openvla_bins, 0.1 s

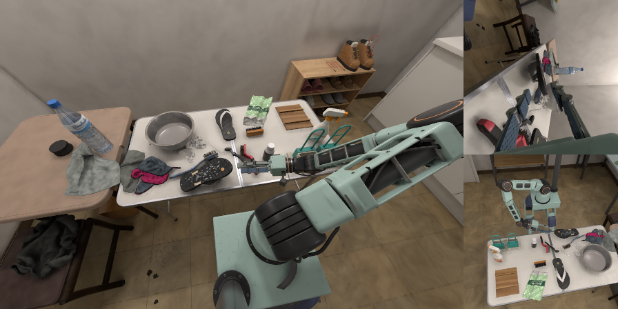R 55 63 707, -95 8 30, -30 -44 -84, 52. Base. Camera 725, 0 -56 -83

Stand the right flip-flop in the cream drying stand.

121 128 130 128 128 128 90 128 128 128
